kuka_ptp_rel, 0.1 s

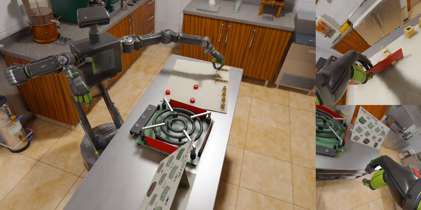R joints 129 67 -96 115 89 -86 48, 440 -282 1167, 0 0 -100, 100 0 0, 24, tips 15 28 125, 23 66 125, 6 66 125, -10 40 66, -22 39 59. L joints 77 84 -76 51 85 -48 4, 436 770 974, 7 6 -100, -81 -59 -9, 14, tips 15 -33 124, 24 -61 125, 6 -62 125, -10 -40 66, -22 -39 60. Torso joints 408. Base. Camera 1362 -597 1948, -58 49 -65, 63 78 3

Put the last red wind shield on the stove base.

R: GRIP(23.9)
L: GRIP(4.6)
